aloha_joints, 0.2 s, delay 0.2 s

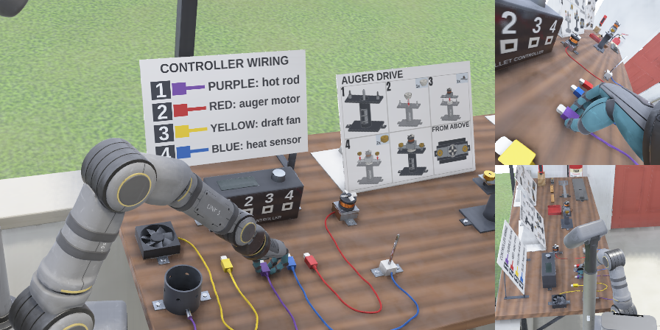R joints -33 20 -4 117 -12 5 35, 465 251 16, -4 21 -98, 98 19 0, 14, tips 13 26 105, 18 53 106, 3 53 106. Torso joints 524. Base. Camera 166 -710 976, 19 80 -57, 98 -15 11
[-0.578, 0.349, -0.062, 2.037, -0.201, 0.085, 0.604, 0.18, 0.013, 0.026, 0.105, 0.018, 0.053, 0.106, 0.003, 0.053, 0.106, 0.524, 0.000, 0.000, 0.000]

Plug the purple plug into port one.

[-0.568, 0.323, -0.049, 2.034, -0.198, 0.114, 0.598, 0.00, 0.014, 0.043, 0.099, 0.017, 0.041, 0.101, 0.004, 0.046, 0.103, 0.524, 0.000, 0.000, 0.000]
